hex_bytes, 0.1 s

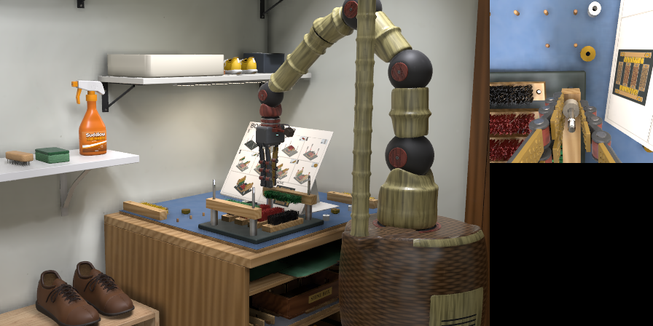R 84 412 2107, 0 100 1, 67 -1 74, 19. Base. Camera 541, 0 17 99, 100 -1 0

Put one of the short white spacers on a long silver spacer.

8027FA7FB800800800C2B800800800
